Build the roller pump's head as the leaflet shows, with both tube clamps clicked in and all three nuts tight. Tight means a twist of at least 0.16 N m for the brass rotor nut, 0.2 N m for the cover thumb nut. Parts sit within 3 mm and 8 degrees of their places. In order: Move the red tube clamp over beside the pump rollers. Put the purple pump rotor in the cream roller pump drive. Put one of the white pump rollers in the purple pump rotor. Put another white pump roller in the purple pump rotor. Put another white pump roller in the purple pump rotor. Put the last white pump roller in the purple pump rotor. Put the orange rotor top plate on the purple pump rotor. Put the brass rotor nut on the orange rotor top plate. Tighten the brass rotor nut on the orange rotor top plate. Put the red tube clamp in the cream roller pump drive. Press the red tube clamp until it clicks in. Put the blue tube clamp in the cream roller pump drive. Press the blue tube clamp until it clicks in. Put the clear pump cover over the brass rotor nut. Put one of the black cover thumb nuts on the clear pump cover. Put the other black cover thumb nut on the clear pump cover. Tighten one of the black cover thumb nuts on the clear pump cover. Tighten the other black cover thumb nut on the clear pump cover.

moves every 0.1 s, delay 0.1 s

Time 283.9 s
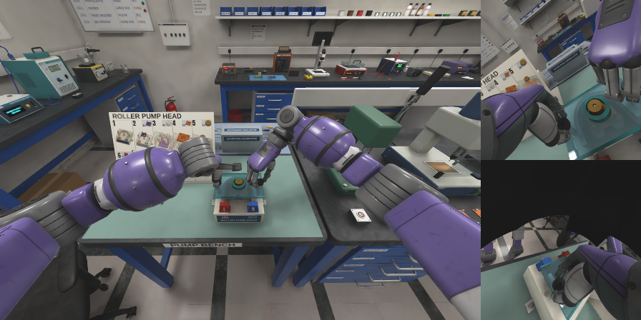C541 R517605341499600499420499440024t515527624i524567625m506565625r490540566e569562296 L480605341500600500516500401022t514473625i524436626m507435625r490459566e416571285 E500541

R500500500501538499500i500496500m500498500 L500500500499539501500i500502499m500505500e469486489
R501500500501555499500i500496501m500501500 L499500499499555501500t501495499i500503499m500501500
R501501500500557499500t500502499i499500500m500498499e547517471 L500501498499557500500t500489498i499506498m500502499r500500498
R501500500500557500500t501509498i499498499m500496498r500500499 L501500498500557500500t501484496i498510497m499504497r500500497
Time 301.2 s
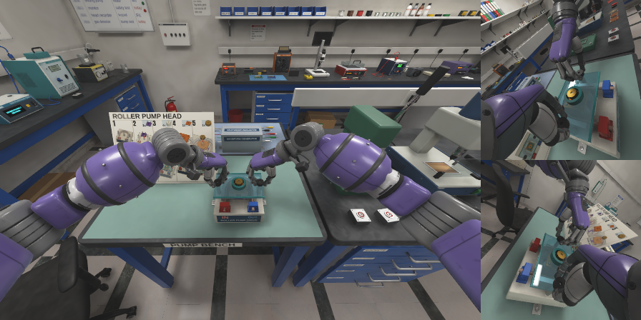C541 R517606341500600499408501540018t515530624i524562625m506564625r490540561e590569281 L480606340499600500422499437017t515469624i524438625m506436625r490459558e405568279 E500541

R501500500501557500500t502513496r500501497 L499500500500557500500
R501500500501557499500 L500500500499556500500r500499499
R501500501500558499500t502511497i498493498m500493497 L500501500499558500500t500489497i499506498m500507497
R501500501500558499500t501504499i499497499m500497499r500500501 L500501500499558500500t500495499i500502499m500503499
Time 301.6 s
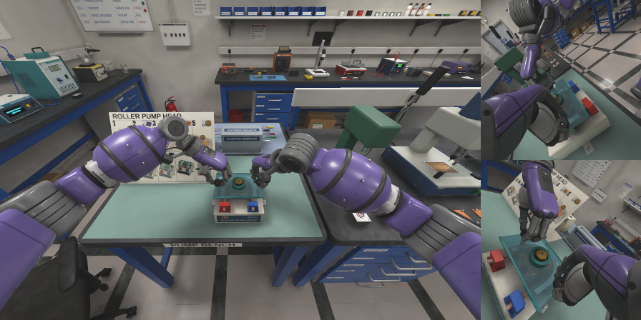C541 R517606341499600499475501597017t515531624i524562625m506564625r490541557e585576280 L480606340500600500403500523017t515469624i524438625m506437625r490458556e419563291 E500541

R501499500500555499500t499500500i500501500m500501500r500499502e456512515 L500500500500554500500t501500500i500499500m500499500r500501501
R501499500501521499500t499499500m500502500 L500500500500520501500t500501500i500498500
R501500500501476499500t499499500i500502500m500502500 L500501499500476501500t500501499i500498500m500498500
R501500499500450499500t500499500i500502500m500503500 L500501499501451501500t499502500i500497500m500497500e454516476
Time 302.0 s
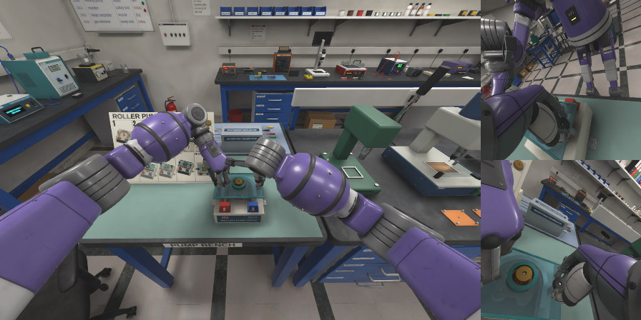C541 R517606341499600499528501596020t515529624i524563625m506565625r490541558e575579283 L480606340500600500427500569020t516471624i524437625m506435625r490459557e430559297 E500541

R500500499500442500500t499497499i500505500m500505500 L500500500501443500500t500504500i500495500m500495500
R499500500500441501500t499495500i500506500r500500503 L501499500501441499500t500505500i500494500m500495500r500501504
R500500500500441502500t500496500i499506500r500500505 L500499500501441499500t500503500r500501506
R500499500500442502500r500500506 L500499500501443498500
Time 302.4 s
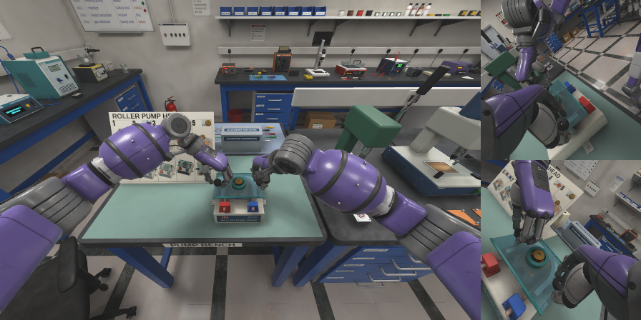C541 R517606340501600499446502584030t515525624i524569625m506570625r490540560e591571279 L480606340498600500400498491031t515476624i524431625m506430625r490459559e409566284 E500541

R500499500500444502500i499503500 L501499500501445498500i499499500r500500505e486514479
R500500501500445501500i500501500 L501499500501445499500t500500501
R499499501500444501500t500501500r500500502 L501499500500444499500i500501500m500501500r500500503
R499499501500443502500t500505500i500496500m500496500r500500501 L501500500501443499500t500496500i500504500m500505500
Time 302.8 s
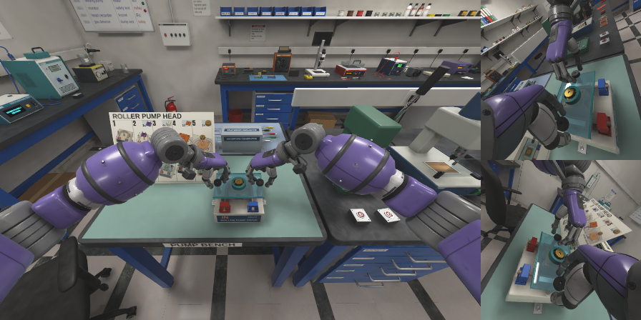C541 R517606341501600499404501530033t515523624i523572625m506570625r490540565e590567283 L480606340499600500430499429032t515476624i524429625m506429625r490460565e405570278 E500541

R499499501500443501500t500504500i500496500 L500500501501443499500t501494500
R500500501500443501500t500504500i500496500m500496500 L500500501500443500500i500504500m500505500
R499500500501444500500t500503500i500496500m500496500 L500500500500444500500t500496500i500504500m500505500
R500500500500475500500t500503500i500496500m500496500 L501500499500474501500t500499500i500504500m500505500
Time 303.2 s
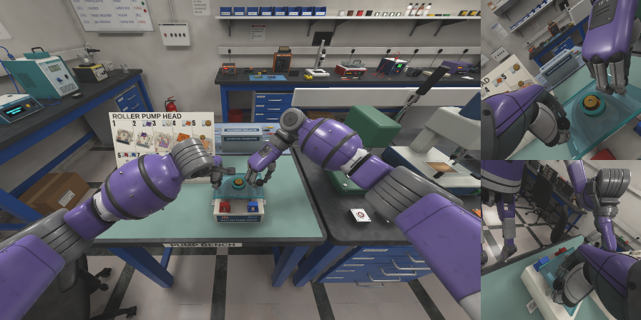C541 R517606341500600499413499450025t515528624i523569625m506567625r490540566e573562294 L480606341501600500503500400023t515472624i524433625m506434625r490460566e416578280 E500541

R500500500500520499500t500499500i500496500m500496500e519505492 L501500499500519501500t500501500i500504500m500505500
R500501500500548499500t499499500i500496500m500496500 L500500499499548501500i500505500m500500499
R501500499501557499500i500496500m500501500 L500500499500558501500t500495499i500501500m500502499
R501500500500558499500i500496500 L501500499500558500500t501489497i499505498m500504498r500500498
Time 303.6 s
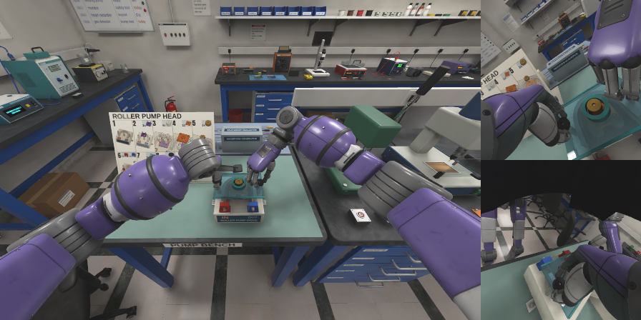C541 R517606341500600499406500466021t515527624i523563625m506563626r490540566e580564290 L480606341499600500487500401021t515473625i524436626m506438625r490460566e412576279 E500541

R501500501500558500500t500503499i500500499m500498499 L501500499499558500500t501484495i498507497m500508497r500500497
R501500501501558501500t500509498i499497499m500494498r500500498 L501500499499558499500t501485496i498509497
R501500500501556500500t501515496i499494498m500491497r500500497e518513479 L501500499499557499500m500509496r500500497
R501500499501557500500t501515496i499493498m500491497 L501500499499557499500m500509497r500500497
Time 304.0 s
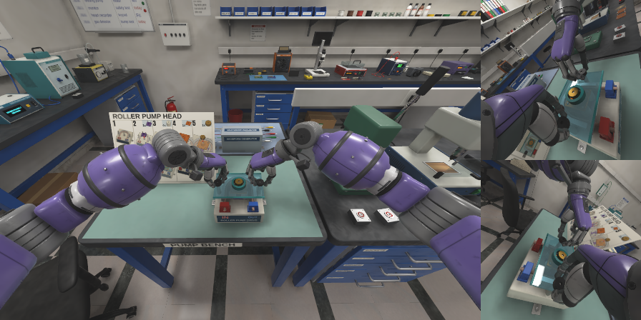C541 R517606341501600498407501535020t515529624i524563625m506564625r490540566e590567282 L480606341499600500425499434017t515469624i524436625m506438625r490460564e406570278 E500541

R501500500501558500500m500490497r500500497 L501500499499557500500
R501499500501557500500t502512497i499493498r500500497 L501499499500557500500r500500497
R501499500501558499500 L501500498499557500500t502487496i499508498m500508497
R501500500501558499500t500506498i499497499m500496498r500500499 L500500498499557500500t501494498i500504499m500504498r500500499
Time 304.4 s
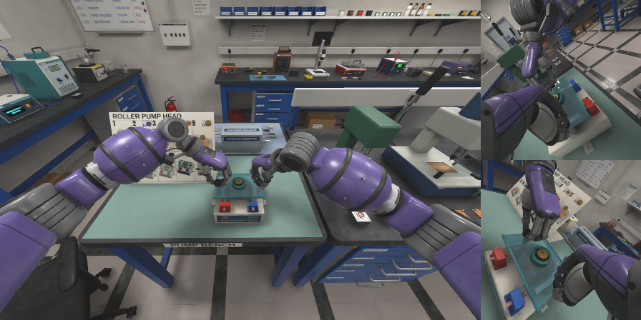C541 R517606341500600498461502592017t515531624i524562625m506564626r490540562e588574279 L480606341499600501400499509017t514469624i524436625m506438625r490460560e414566287 E500541

R500499500501557499500t499500500i499500500m500501500r500500502 L500500498499557500500t500499500i500499500m500499500r500500502
R500499500501529499500t499500500i500501500m500502500 L500499498500530501500t500501500i500498500r500500502
R501500500500485500500t499499500i500502500m500502500 L500500499500486501500t501501500i500497500m500498500e486503494
R501500499500454500500t500499500i500503500m500503500 L499500499500454501500t501501500i500497500m500497500
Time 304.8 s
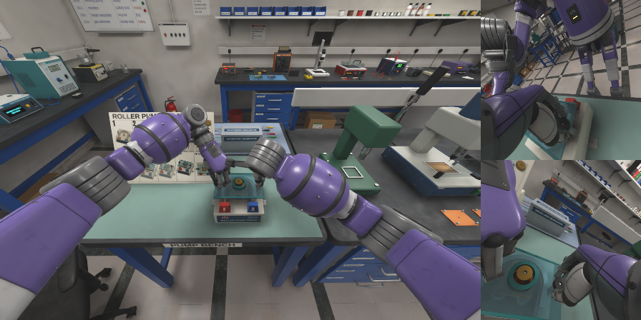C541 R517606341499600499529501596020t515529624i524563625m506565626r490540562e574580283 L480606340500600500428500570020t514472625i524436625m506437625r490460561e431560297 E500541

R501500499500444500500t499498499i500504500m500505500 L499500499500443500500t501502500i500496500m500496500
R500500499500442501500t499495500i500506500m500507500r500500501 L500500500500442499500t501505500i500496500m500493500r500500502
R500500500500442501500t500496500i500505500r500500502 L500500500500442499500m500495500r500500503
R500500500501442502500i500505500m500502500r500500503 L500499500500442499500t500503500r500500504
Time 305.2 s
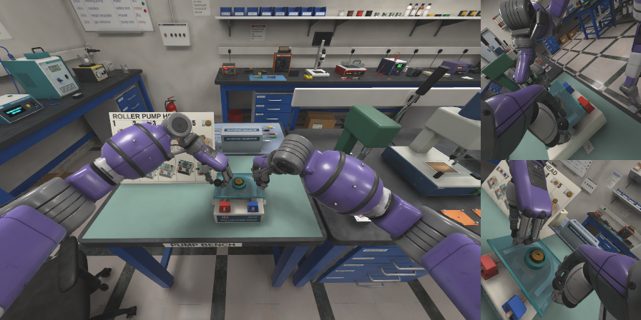C541 R517606341501600498459502591027t515526624i524567625m506569625r490540563e588574279 L480606341499600500400499506027t515474624i524431625m506433625r490460561e413566287 E500541

R500500500500443502500 L501499500501444499500e483513478
R500500500500444502500 L501500500501445499500r500500502
R499500501500444501500 L501500500501444499500
R499500501500442501500t500504500i500496500m500496500 L501499501501442499500t500494500i500505500m500505500
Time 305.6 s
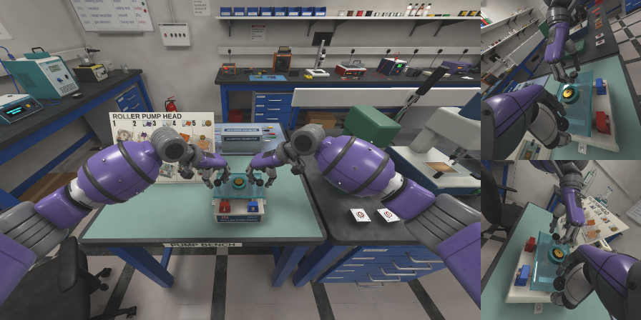C541 R517606341501600499406501534033t515524624i524572625m506571625r490540566e590568282 L480607340499600499426499432032t515477624i524430625m506430625r490460565e406571278 E500541

R499499500500442501500m500496500 L500499501501443499500
R500500500500442501500t500504500i500496500m500496500 L500500501500442500500m500505500
R500500501501442500500t500504500i500496500m500495500 L500500500500442500500t500495500i500505500m500505500
R500499501500454500500i500496500 L501500499500453501500i500505500m500505500
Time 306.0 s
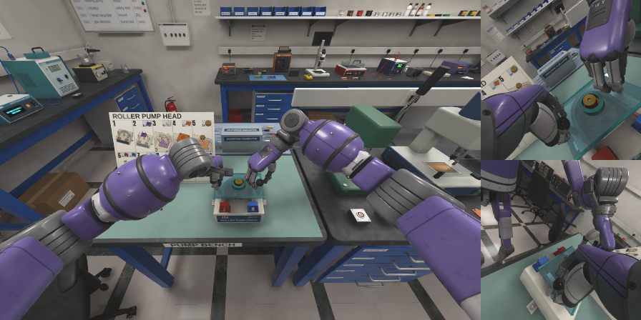C541 R517606341500600499411499454025t515527624i524568625m506567625r490540566e574563293 L480606341500600500499500400023t515472625i524435625m506434625r490460566e416579280 E500541

R500499500500476500500t500498500i500496500m500496500 L501500499500475501500t501500500i499505500m500505500
R500500500i500496500m500498500 Lt501496499i499502499m500501499
R500500500t499499500i500496500m500501500 Lt503490497i499504498m500503498r500500499
Ri500496500m500501500 Lt503483495i499506498m500506497r500500497
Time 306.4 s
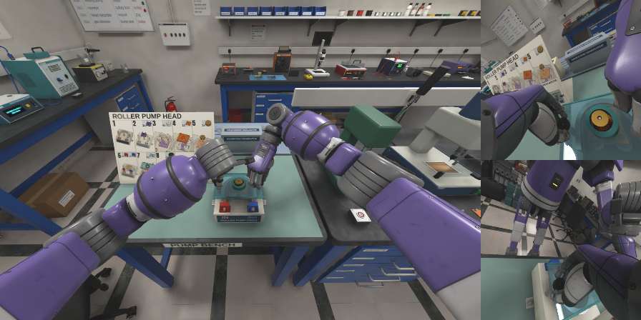C541 R517606341499600499437498422022t516526624i524564625m506563625r490540566e562558298 L480606341500600501540500408020t514472625i524437626m506438626r490460566e427582283 E500541

R500501500500512499500i500496500 L500500500500512500500t504477492i498511496m500511495
R500501501500534499500t500504499i499499499m500498499e535512487 L500500501500534500500t504472489i497515495m499514494r500500497
R501501500500550499500t500512497i499496498m500495498r500500498 L501500501499550500500t504472489r500500497
R501500500500557500500t501520494i498492497m500491496r500500497 L501500500499557500500t503471489i498515495e457480488
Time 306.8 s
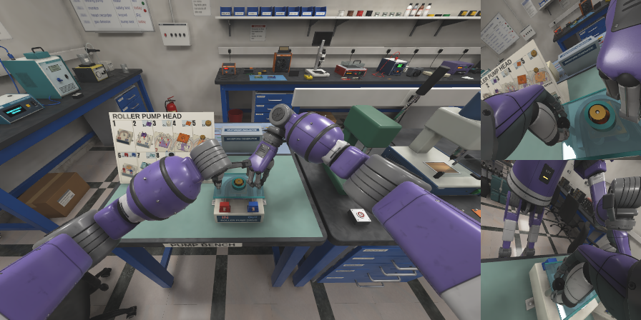C541 R517606341501600499417500445020t515527624i524561625m506564625r490540566e574562294 L480606340500600500510500401016t515469624i523437625m506439625r490460562e417579280 E500541

R501500501501558500500t503527490i498487495m499486494 L501500500500558500500r500500497
R501500501501559500500t503527490m499485494r500500497 L501500500500558500500r500499497
R501499500500558501500t503526490i498486495r500500497 L501500500500557499500
R501499500500555501500e518514479 L501500500500555499500
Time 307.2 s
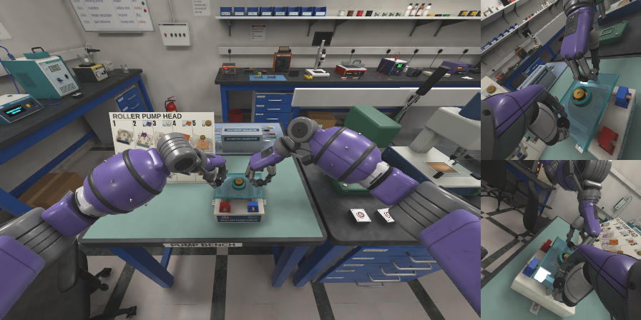C541 R517607341501600499401501514016t515531623i524560625m506563625r490540563e587567285 L480606341499600500442499419016t514469624i524437625m505439625r490460559e407572278 E500541

R501500500500556500500r500500497 L501500499500556500500r500499498
R501500500501557500500m499484493 L501500499500557500500
R501500500501557499500 L501500499499557500500
R501499500500559499500r500501498 L502500499499559500500r500499499
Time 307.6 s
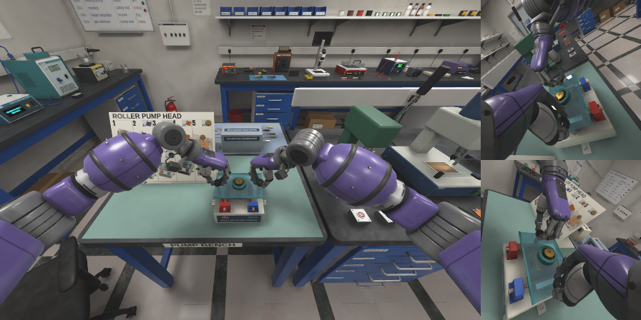C541 R517606340500600499448501585016t515531623i525560625m506563625r490540559e589574278 L480606341500600500400500494016t514469624i524437625m505439625r490458556e413566286 E500541

R501499500500559499500t502514496i498493498m500491497r500500499 L502500499500558500500t502484495i498509497m501507497
R501499500500558499500t500501500i500499500m500499500r500500501 L501500498500557500500t500498500i500501500m500501500r500500501
R501499500501537499500t500499500i500501500m500501500 L501500498500537501500t500501500i500499500m500499500r500501501
R501500499500494499500t499499500i500501500m500502500r500500501 L500500499500495501500t500501500i500498500m499498500
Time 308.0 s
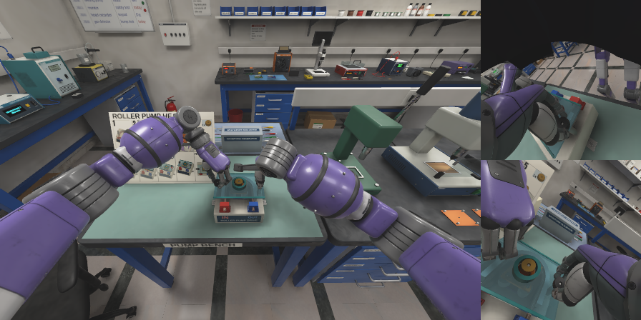C541 R517606341499600499518501598017t516530624i525561625m506563625r490541558e577580282 L480606341501600500421500561017t514470625i524437625m506439625r490457556e428561296 E500541

R501500499500458499500t500499499i500502499m500502499 L500501499500459501500t500500499i500497500m500497500
R501500499500445500500t500499500i500503500m500503500 L499501499500445500500t500501499i500497500m500497500e452516472
R500500499500441501500t499495500i499507500m500505500r500500502 L499500499500441500500t501505499i500494500m500493500r500501503
R500500499500441501500i499508500r500499504 L500499499501442500500t501505500m501494500r500501505
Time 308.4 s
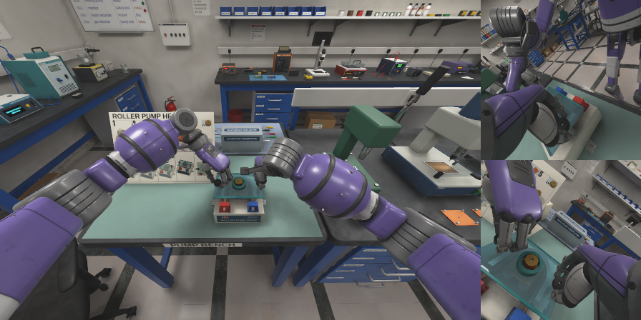C541 R517606341501600499483501598022t515528624i526564625m506566625r490541559e584577279 L480606341499600500405499530023t514473624i524434625m505436625r490458557e419565291 E500541

R500500500500443501500t500496500i498507500r500500505 L500500500501444499500t501504500r500501506
R500500501500443502500i498506500m501502500r500500505 L500500500501444499500r500501506
R500500501500445502500 L501500500501446499500
R500500501500444501500i500500501 L501500500501444499500m500499500
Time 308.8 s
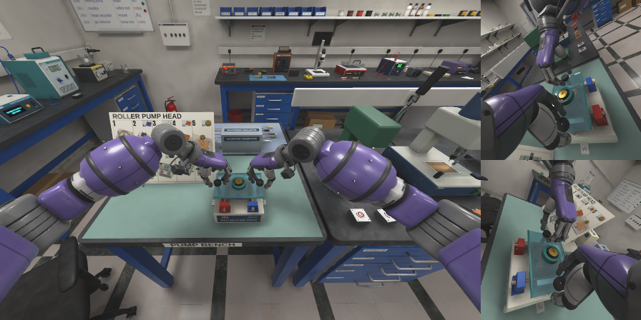C541 R517606341501600499416501555033t515523624i523572625m506570625r490540564e591570280 L480606341499600500413499451033t515477624i524429625m506430625r490460563e406568280 E500541

R500500501500443501500t500504500i501497500m500496500 L500500500500442499500t500496500i500504500m500504500r500500501
R499500500500442501500i501496500 L500499500500441499500i500505500
R499500500500443501500i500495500m500495500 L500499501501443500500i500505500
R500500501500443500500t500503500i500496500m500496500 L500500501501443500500t500497500i500505500m500504500
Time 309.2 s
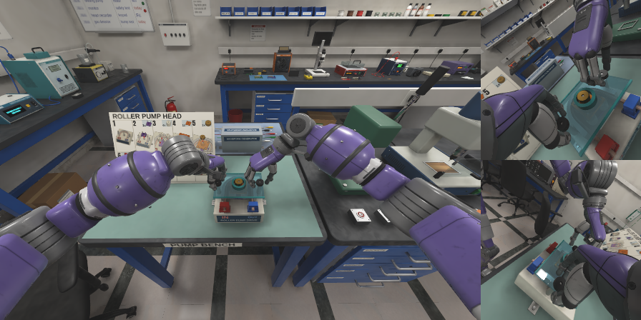C541 R517606341500600499403500476029t515526624i524571625m507567625r490540566e580565290 L480606340500600499476499403027t515475624i524432625m506433625r490460566e411575279 E500541

R500499501500459500500i500495500m500496500 L501500500500459500500t500497500i500505500m500504500
R500499500501501499500t500503500i500495500m500495500 L500500499499501501500i500505500m500504500
R500500500501539498500t499498500i500495500m500498500e538514482 L500500499499539502500t500499500i500505500m500499500e468486492
R501501499500555499500i500495500m500501500 L500501499500555501500t500499500i499501500m500501500
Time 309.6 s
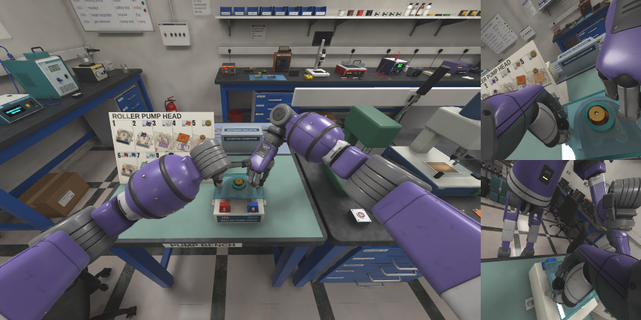C541 R517606341500600499424499435022t515527624i524566625m507563625r490540566e567561296 L481606340501600500522500402020t515472624i524438626m506436625r490460566e421579282 E500541

R501501500500558500500i500495500 L500501499500557500500t500487497i498507498m500506498r500499499
R501501501500559500500t501500500i500499500m500499499 L499501499499558500500t502476492i497512495m500512495r500500497
R501500501501559500500t501510498i499496498m499494498r500500499 L499500499499559500500t502472490i498516494m500514494
R501500501501557500500t502521494i498491496m499489496r500500497 L500500500499557500500t502474490r500500497
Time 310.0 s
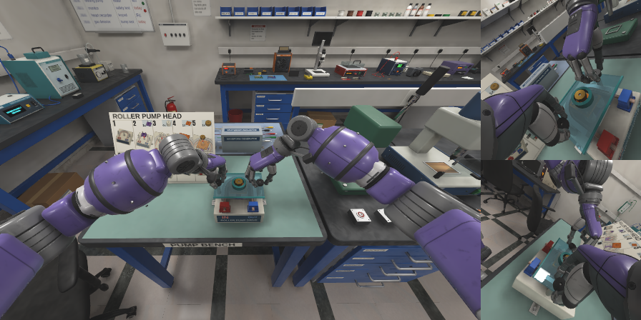C541 R517606341501600499402501519022t515526624i524562626m507565625r490540566e589568283 L480606340499600500438499422017t516469624i524438626m506437625r490460564e405569279 E500541

R501500500501556500500t503529490i498486495m499484494 L500500500500555499500r500500497
R501500500501557500500t502525490r500500497 L500500500499557499500m499514494
R501500501501557500500i498486495m499484493r500500497 L500500500499557500500i496514495r500500497
R501500501501559500500t502524491 L501500500500558500500
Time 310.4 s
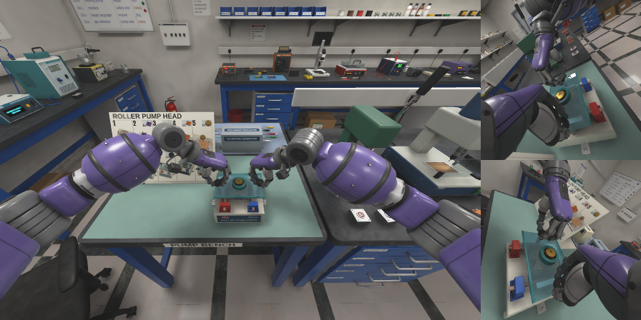C541 R517606340501600498436502577016t516532623i524561625m506564625r490540563e591571279 L480606340499600500402499479016t516469624i525440625m506437625r490460561e409566283 E500541

R502500501501558500500t501516495i498491497m499489496e468516510 L501500500500557500500t501483494i498509497m500509496
R502500500501558500500t500504499i499498499m501498499r500500501 L501500500500558500500t500496499i500502499m501502499r500500501
R502499500501544499500t499500500i500501500m501501500r500500502 L501499500500544500500t500501500i501499500m501499500
R501500499500504499500t499499500i500502500m501502500 L501500500500503501500i501498500m500498500
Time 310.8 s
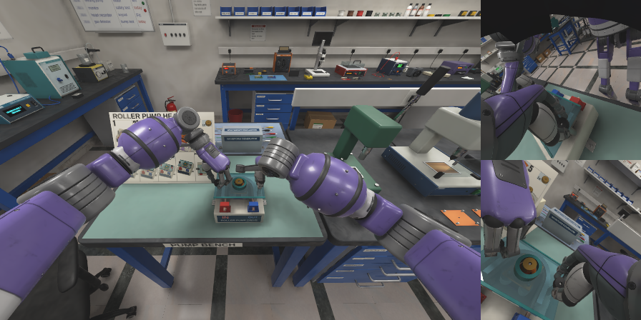C541 R517606341499600499513501599017t517530624i525561625m506563625r490540561e579578282 L480606340500600500419500558017t516470624i525439625m506438625r490460559e427561295 E500541

R501500499500464500500t499499499i500502500m500503500e531488492 L500500500501464501500t499500500i500498500m500497500r500500501
R501500499500445500500t500499499i500503500m500503500 L500500500501446501500t499501500i500498500m500497500e451515473
R501500499500441501500t499496500i500507500m500506500r500500501 L500500500500442500500t500505500i500492500m500494501r500500502
R500500499500440501500t499495501i499507500r500500502 L500500500500441499500t501506500i499493500r500500503
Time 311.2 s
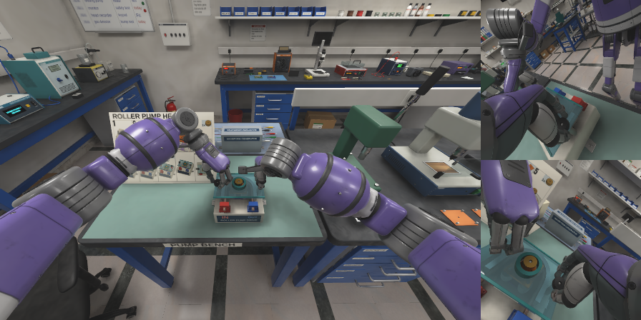C541 R517606341501600499487501599023t516528623i525565625m507567625r490540562e584575281 L480606341499600500406499534022t515473624i525437625m506435625r490460560e420563292 E500541

R500500499500442501500t499496501i499507500r500500503 L500500500501443499500t500504500m500496500r500500504
R499500500500443502500i499505500 L500500500501444499500t500501500e478511476
R500500500500444502500i499504500 L501500500501444499500r500500502e491516482
R499500501500443502500r500500501 L501499500501443499500r500500502
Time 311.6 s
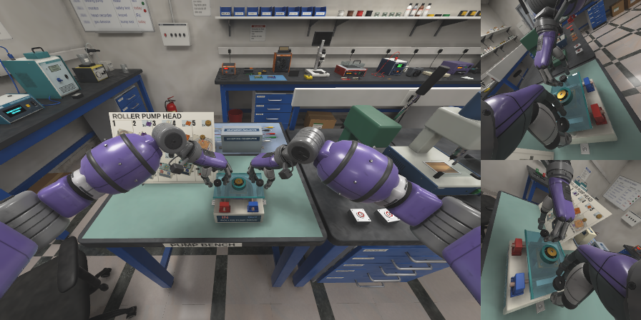C541 R517606341501600499419502558033t515524624i523572625m507571625r490540565e592568280 L480606340499600500411499455033t515478624i524430625m506430625r490460564e406567281 E500541

R499500501500442501500t500503500i500499500m500497500 L500499500501443499500t500496500i499504500m500503500
R499500500500443501500t500505500i501497500m500496500 L500500501500444499500t500495500i499505500m500505500
R500500500500443501500m500496500 L500500501500443500500t500495500i500505500
R500500501500443500500t500504500i500497500m500496500 L500500501500443501500t500496500i500505500m500505500
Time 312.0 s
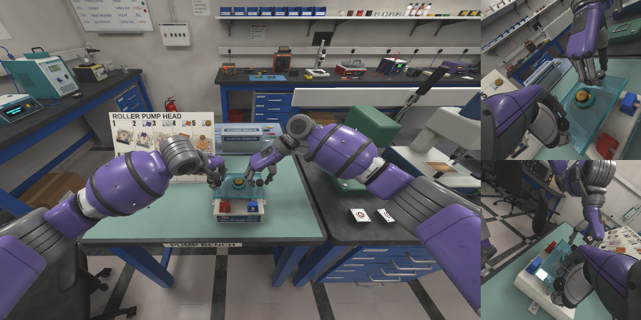C541 R517606341500600499402500480030t515526624i523573625m507568625r490540566e581564289 L480606340500600500471500404028t515475624i524433626m506432625r490460566e410575279 E500541

R500499501500448500500t500503500i500496500m500496500 L501500500500447501500t500496500i500505500m500505500
R499499500500468500500t500503500m500496500 L500501499500467501500t500501500i500506500m500505500
Rt499499500i500497500m500496500 L500501499500487501500i500501500m500505500
R500500500501498499500i500497500m500501500 Lt501492498i499503499m500503499r500500499
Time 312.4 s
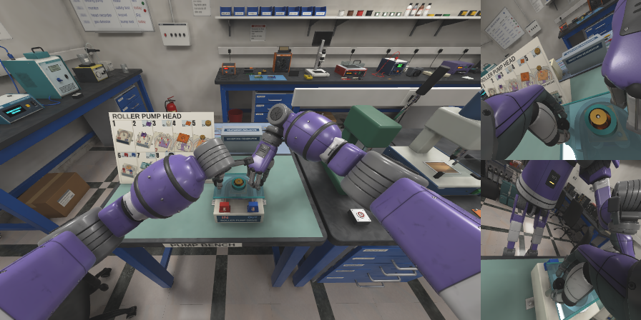C541 R517606340499600498436498423023t516528625i524568625m507564625r490540566e563558298 L480606341501600501538500408021t514473625i524438626m506437626r490460566e426581283 E500541

Ri500497501 Lt502480494i498508497m500507496r500500497
Ri500496501 Lt503471490i498514495m500512494
R500500500500505500500i500496500 L500500499499504500500t503471489i498516494m499514493r500500497
R500500500500525499500i500494500 L500500500500520500500t502476492i498514495m499512495r500500497
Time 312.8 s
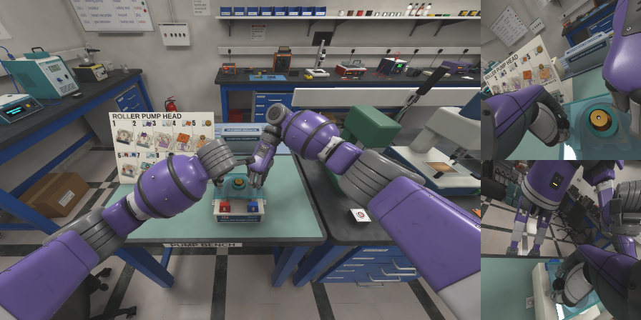C541 R517606341500600499437499422023t515526625i524565626m507565625r490540566e562558299 L480606341500600500540501408018t515470624i524438626m506438625r490460564e427581283 E500541

R500501500500545499500i500493500e545516481 L500500500500537500500t501481494i498511496m499510496e466489491
R501500500500553500500t500502500i500499500 L500500499500545500500t502477492i497511496m500511495r500500497
R501500500500552500500t501514496i499495497m499494498r500500498 L500500499500547500500t502474490i497513495m500512494r500500497
R500500501500544501500t502524492i498490495m499489496r500500497 L500500500500548500500t503472489i497515494m500514493
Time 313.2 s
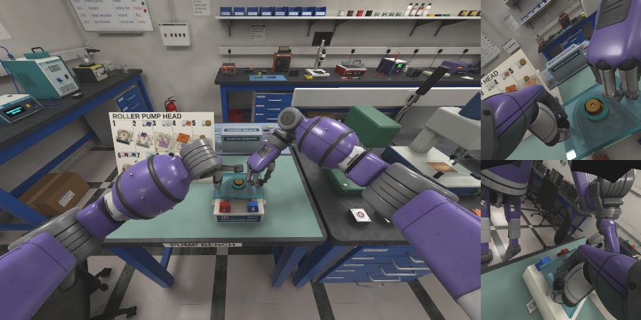C541 R517606341501600499407500462021t515527625i524560626m507565625r490540566e576563293 L480606341500600500499500400017t515470624i524439625m506438625r490460561e416578281 E500541

R500500501501535501500t503529489i497486494m499485494 L500500500500548500500r500499497
R500500501501530501500t503527490r500500497 L500500500499548500500
R500499501500529500500t501518494i498490497m500490496r500500497 L500500500499547500500m499514494
R501499501500529500500t501521492i498489496m500489495e514499490 L500500500500545499500i498514495r500499499
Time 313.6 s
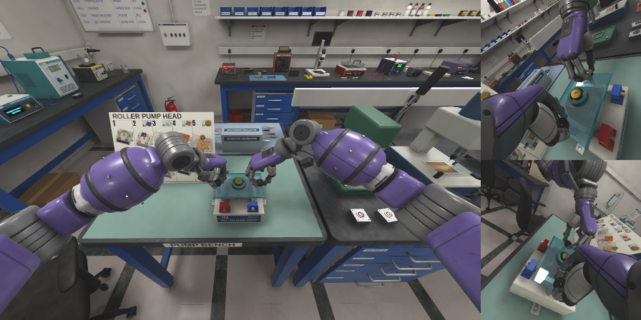C541 R517606340500600499402500521016t516531624i524560625m506564625r490540562e589567283 L480606340499600500430499428016t515470624i524439625m506438625r490459557e406570279 E500541

R501500501500530500500t501524491i498487496m500487495r500500497 L500500500500543499500t501476491i498512496m499512495
R501500501500530500500t502526490i497486495m499486494 L500500500500537499500t499480493i498510496m500509496r500499499
R501500501500529500500r500501497 L501500499500531500500i498511496r500499499
R501500501500529500500t501523491i497487495m499487494 L501500499500527500500t498479493i498513496
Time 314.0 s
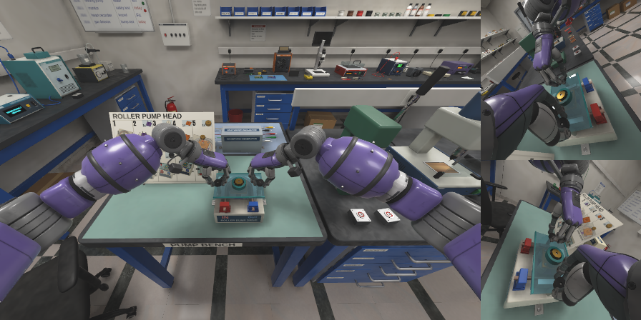C541 R517606340500600499416500555016t516531624i524560625m506564625r490540559e593567280 L480606341500600500404500472017t517470624i524438625m505439625r490458556e408567282 E500541

R501500501500529500500t501526489i497486494m500486494r500501498 L501500499500525500500t499476491i498515495m500510496
R502500501500530499500r500501498 L501500499500525500500t499473490i498516494m500511495
R502500501500529499500 L501500499500524501500t498472489i498517494
R502499501500529499500t501526490r500501499 L501500498500524501500
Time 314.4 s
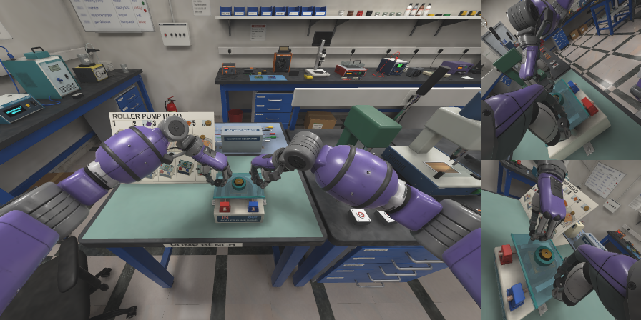C541 R517606340499600499450500587016t516531624i523560625m506564625r490542556e591571279 L480606341501600500401501512015t518469624i524438625m505440624r490457555e416565288 E500541

R502499501500528499500 L501500498500523501500t496473489
R502499500500522499500 L502500498500518501500
R503499500500514499500e493501504 L502500499500512501500
R503500500500510499500 L501500499500509500500i496513495
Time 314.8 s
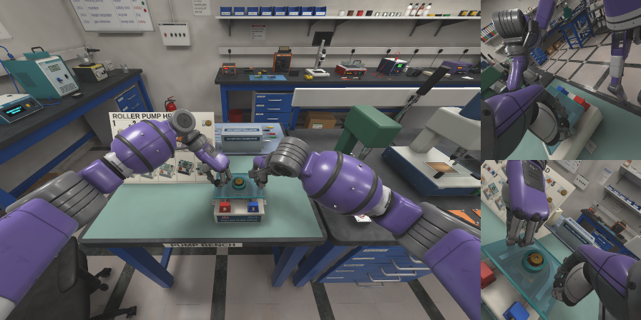C541 R516606340499600500480500598016t516531624i523560625m506564625r490543556e587574280 L480606340500600500407500538015t516470624i525440625m505440624r490457555e421564292 E500541

R503499500499510499500 L501500499500508500500
R503499500499510499500 L501500499500508501500
R503500500499512499500 L502500499500510501500
R503500500500519499500t500526490i498486495 L502500499500515501500
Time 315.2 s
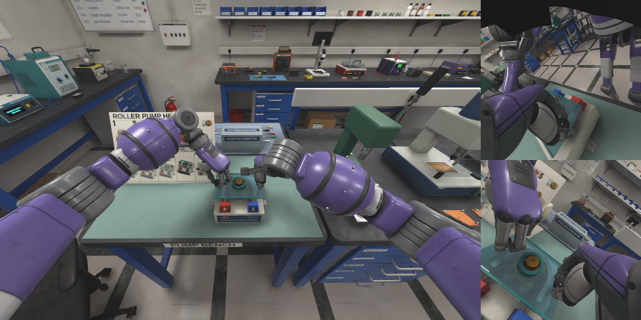C541 R516606341499600500496500600016t516531624i523560625m506564625r490543556e583575282 L480606340500600500413500550015t516469624i524439625m505440624r490457555e425562294 E500541

R503499500500523499500 L502500499500519501500
R503499500499520499500 L501500498500517501500t497473489i497515494
R503500499499514499500 L501500498500512501500
R503499499500511499500 L501500498500509500500
